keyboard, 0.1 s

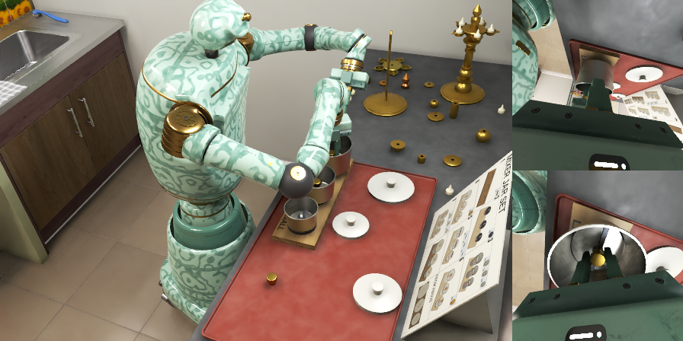R 136 982 1249, 0 100 -1, 99 0 14, 25. L 185 913 1371, -27 75 -60, 91 0 -41, 0. Base. Camera 1061, -6 63 77, 100 9 0

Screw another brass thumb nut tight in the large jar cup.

R> e12 x25
